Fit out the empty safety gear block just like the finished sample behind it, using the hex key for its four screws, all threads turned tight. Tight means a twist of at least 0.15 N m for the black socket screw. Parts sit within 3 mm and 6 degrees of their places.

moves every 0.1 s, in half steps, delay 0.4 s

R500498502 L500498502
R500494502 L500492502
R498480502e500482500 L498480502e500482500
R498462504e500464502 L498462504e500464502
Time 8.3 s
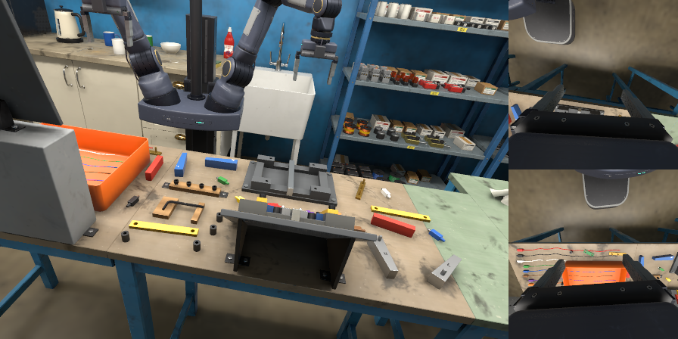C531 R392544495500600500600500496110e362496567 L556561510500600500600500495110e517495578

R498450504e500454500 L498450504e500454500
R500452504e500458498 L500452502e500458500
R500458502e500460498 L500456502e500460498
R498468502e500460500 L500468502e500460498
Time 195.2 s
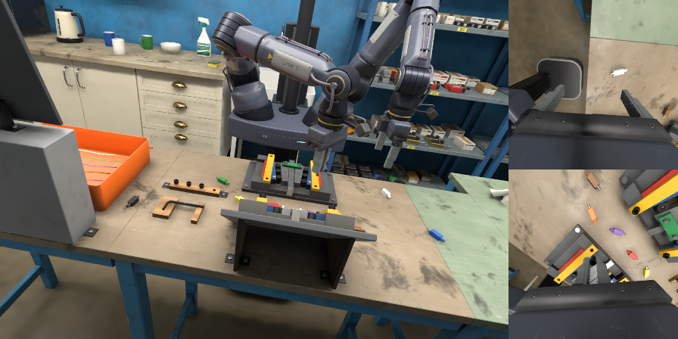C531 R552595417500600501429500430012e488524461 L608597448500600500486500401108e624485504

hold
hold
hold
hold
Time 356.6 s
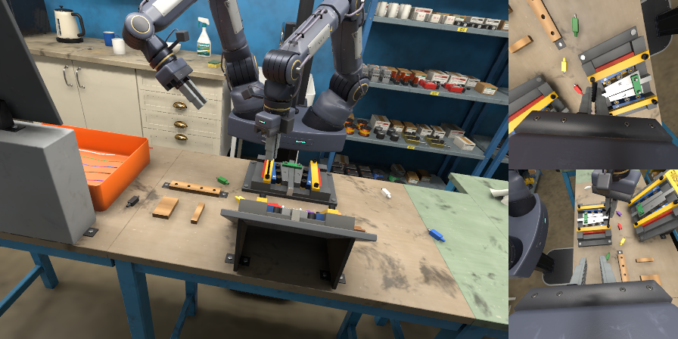C531 R471568445570570491487500401024e468486507 L519591422503600499543500590006e558497480

L502498502500420500500
L504498504500448500500
L504498502500470500500
L502500502498488500500
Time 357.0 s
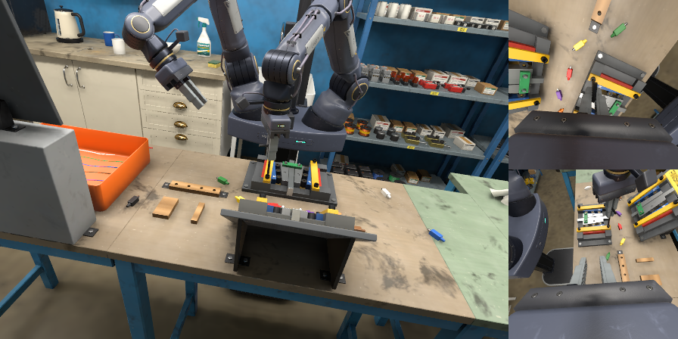C531 R471568445570570491487500401024e468486507 L519591422503600501473500596006e553499483

L502502500
L502504502500500500500
L502506502
hold
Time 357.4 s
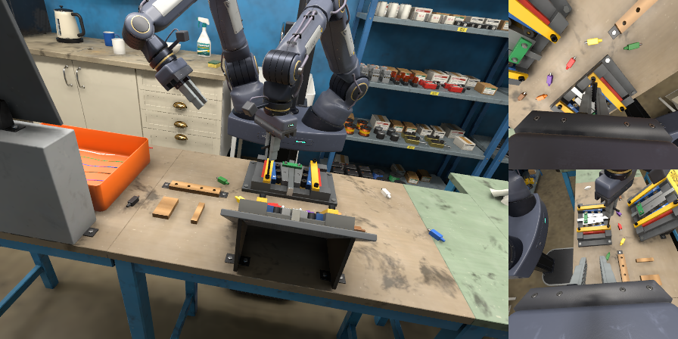C531 R471568445570570491487500401024e468486507 L519591422503600502442500581006e549500485

hold
hold
L504500502500546502500
L504502502500594500500
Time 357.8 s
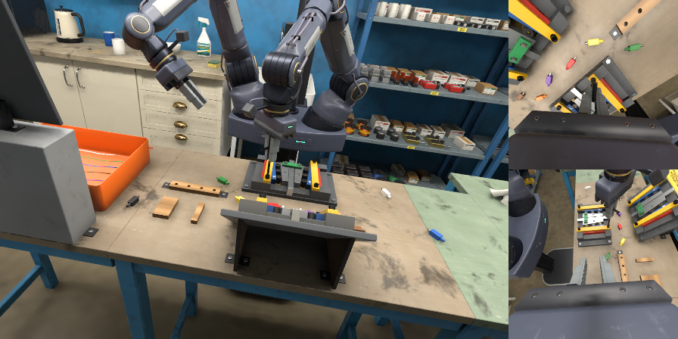C531 R471568445570570491487500401024e468486507 L519592422503600502441501581006e549500485

L504500502500612500500
L504500502500612500500
L504500502502614500500
L502500502502612500500
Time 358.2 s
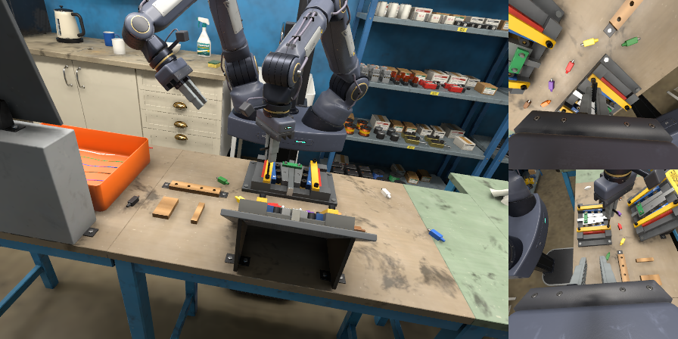C531 R471568445570570491487500401024e468486507 L519592422503600500472501596006e552499483

L502500504502614500500
L502500504500612500500
L502500504502612500500
L502502504502614498500
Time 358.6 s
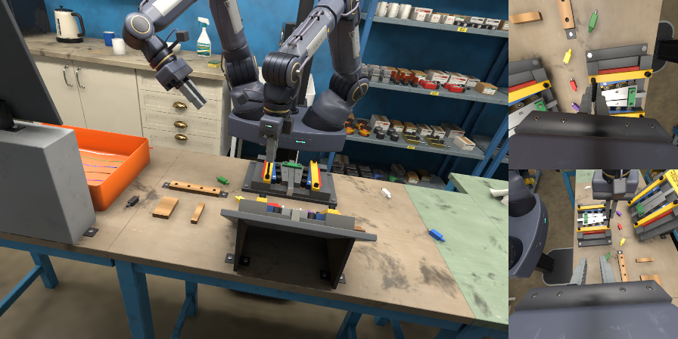C531 R471568445570570491487500401024e468486507 L519592421503600498544501590006e557498480

L502502504502614498500
L504502504502614500500
L504502504502616500500
L504502506502612498500
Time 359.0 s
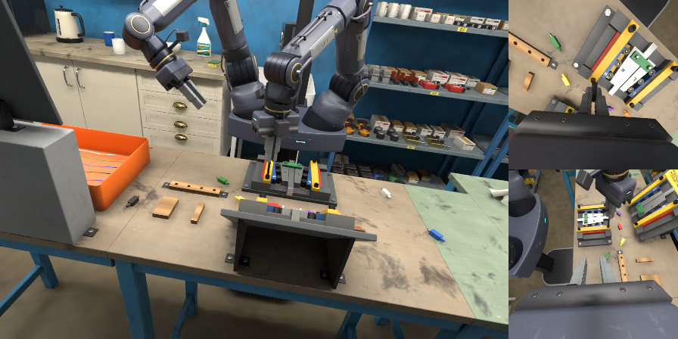C531 R471568445570570491487500401024e468486507 L519592421500600496596501527006e564497476

L504502506502612498500
L504502504502612498500
L504502504502614498500
L504502504502614500500
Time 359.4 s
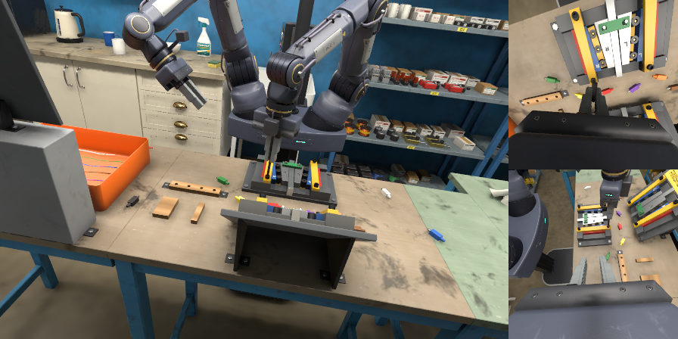C531 R471568445570570491487500401024e468486507 L519592421497600497583500445006e572498471

L504502504500612500500
L504502504500614500500
L504502504500616498500
L504502504502614498500
